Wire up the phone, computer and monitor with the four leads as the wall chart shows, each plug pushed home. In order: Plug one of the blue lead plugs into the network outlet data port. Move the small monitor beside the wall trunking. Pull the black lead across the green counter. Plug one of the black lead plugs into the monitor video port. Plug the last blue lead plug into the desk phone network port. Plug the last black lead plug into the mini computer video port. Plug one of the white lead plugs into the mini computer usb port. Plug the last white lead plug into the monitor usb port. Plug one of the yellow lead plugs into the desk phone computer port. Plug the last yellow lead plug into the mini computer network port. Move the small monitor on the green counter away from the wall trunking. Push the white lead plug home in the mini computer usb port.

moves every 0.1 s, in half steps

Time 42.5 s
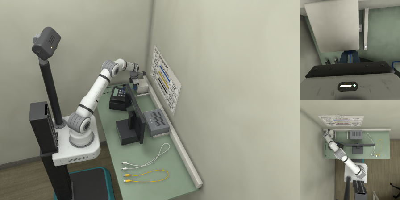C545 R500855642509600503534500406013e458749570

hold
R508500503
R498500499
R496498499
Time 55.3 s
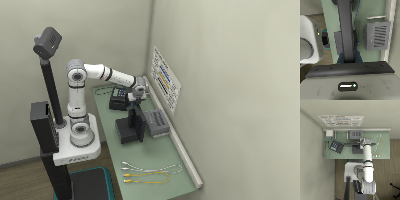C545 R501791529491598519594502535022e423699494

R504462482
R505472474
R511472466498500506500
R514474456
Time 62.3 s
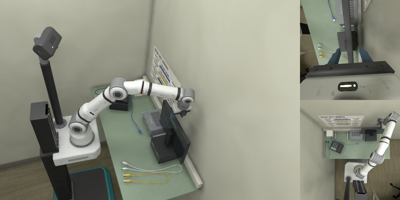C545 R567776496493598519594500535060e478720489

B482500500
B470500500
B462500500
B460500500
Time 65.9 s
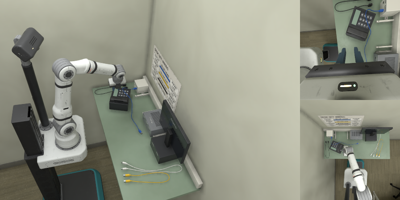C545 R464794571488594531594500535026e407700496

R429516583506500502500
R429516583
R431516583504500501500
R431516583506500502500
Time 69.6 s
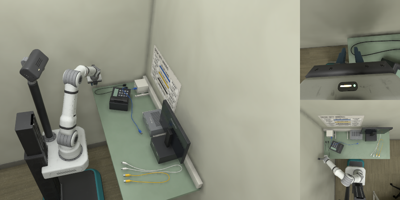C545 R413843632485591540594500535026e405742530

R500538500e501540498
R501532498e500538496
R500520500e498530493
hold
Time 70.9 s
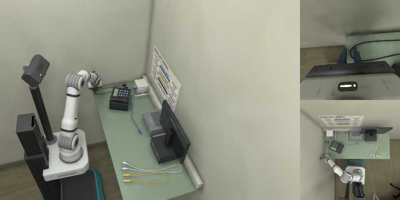C545 R413861634485591540594500535020e406754536

R499528502
R500516500
hold
hold
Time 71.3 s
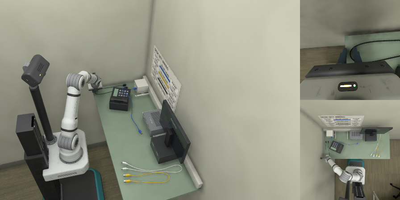C545 R413864634486590540594500535020e406755538

R500506500499500502480
hold
hold
R494504498498498499500
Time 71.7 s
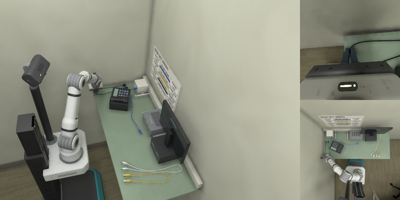C545 R414864634485590540594500534003e407755538

hold
hold
hold
R502466501
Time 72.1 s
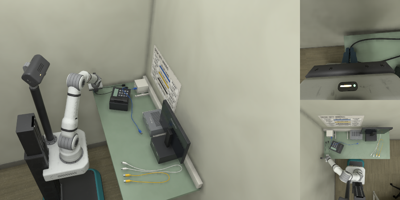C545 R413863634485591540594500535002e406755538

R508428501
R518400498
R522394498
R526392499
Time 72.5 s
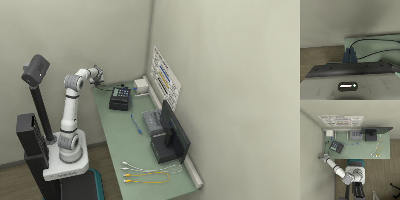C545 R417842634485591540594500535002e406751530

R528392500
R528392500498498499500
R529394498
R529394498498496499500
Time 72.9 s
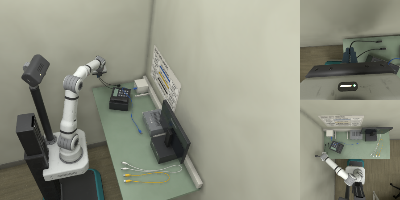C545 R424818634485591539593500536002e406748524

R529394498496494499500
R529396496496492499500
R531398492496492499500
R533396486496494499500
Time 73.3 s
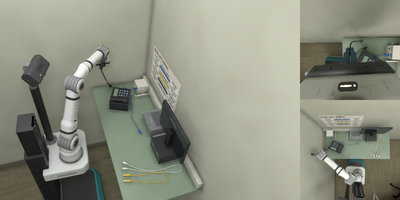C545 R430795632484592535591500542002e408748524

R535398481496494499500
R536402471498494499500
R540408461498494499500
R543416448496494499500
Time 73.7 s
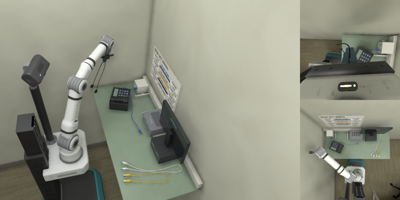C545 R439774625483593533589500546002e412750525

R545428436496494499500
R548444422496492499500
R550460412496492499500
R550480405496494499500
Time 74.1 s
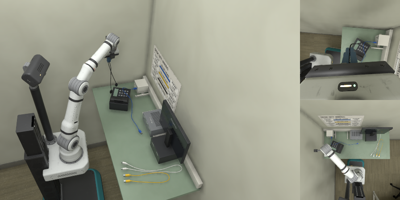C545 R449763607482594530586500551002e415748520

R549496403496494499500
R547508400496494499500
R547516402496494499500
R544524403497494497500
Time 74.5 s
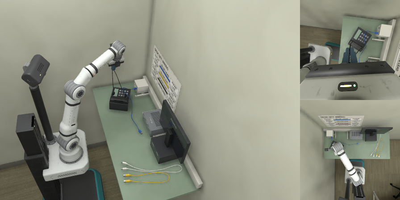C545 R460765586482594528584500554002e413744507

R540528410497494497500
R525520443496496499500
R509508482
hold
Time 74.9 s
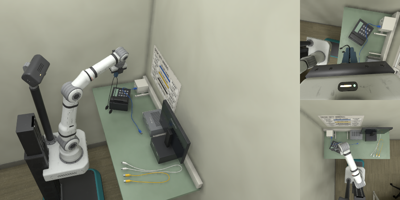C545 R464768576482595525583500556002e410742500

hold
hold
hold
R518522464498496499500
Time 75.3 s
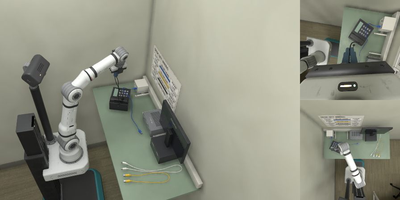C545 R465769575482595525582500557002e411742500

R534544425498494499500
R540556410499494497500
R536562415497494497500
R532566420495494496500
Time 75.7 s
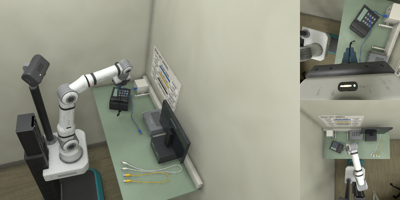C545 R473782557482596523580500561002e407741494

R528570419497494497500
R522570418496492499500
R515572418496492499500
R512572417497494497500
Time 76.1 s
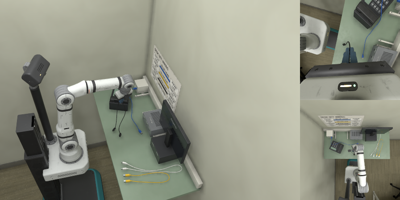C545 R477798539482596521576500565002e403740490

R505572417497494497500
R501572417495494496500
R500574419494494498500
R498574418496492499500
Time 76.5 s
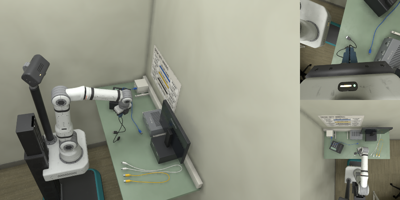C545 R478814520483597517573500568002e399740487

R499576421497492497500
R499578423497494497500
R498578425497494497500
R498580425497494497500
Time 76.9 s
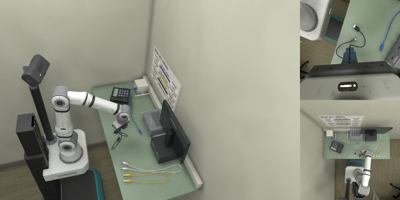C545 R477831503485598515570500572002e399740487

R497582427496494499500
R498586429496492499500
R498586431497492497500
R497584433497494497500
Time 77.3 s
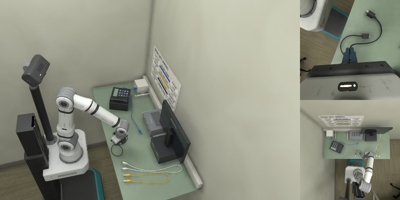C545 R476850488485598513566500575002e407741486

R496578437497494497500
R497568450
R498552465
R501528481498498499500
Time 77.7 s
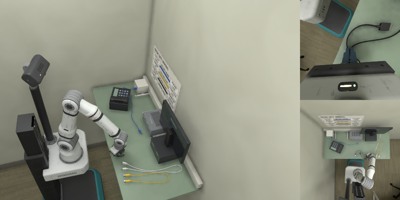C545 R476864478486598512564500577002e416742483

R500510494
hold
hold
R500500500500502500528
hold
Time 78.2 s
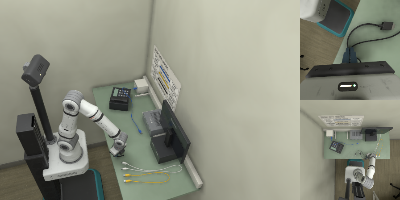C545 R476864478487598511564500577002e417742483

hold
hold
hold
hold
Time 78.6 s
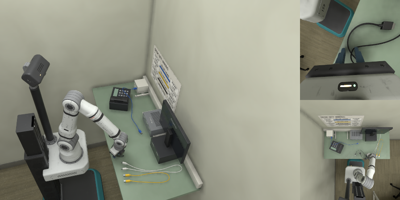C545 R476864478487598511564500577030e417743483

hold
hold
R500490500500498500500
R500474500
R500456504500492500500
